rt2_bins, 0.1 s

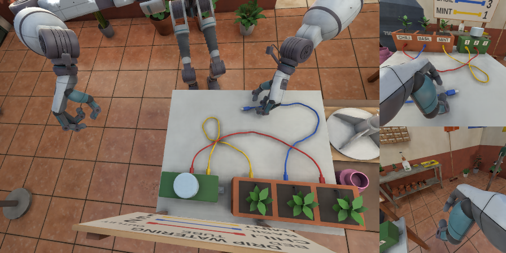R 682 -458 244, 47 33 -82, 49 -87 -7, 13, tips 24 35 133, 26 82 135, 9 54 93. L 652 156 31, -3 -58 -82, -100 6 -1, 13, tips 24 -34 133, 26 -82 135, 9 -54 93. Base. Camera 986 -83 792, -36 -7 -93, 17 98 -14

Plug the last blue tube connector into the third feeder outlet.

0 128 128 128 128 128 128 227 128 128 128 128 128 128 128 128 128 128 125 122 128 128 128 226 128 128 128 128 128 128 128 128 128 128 128 128
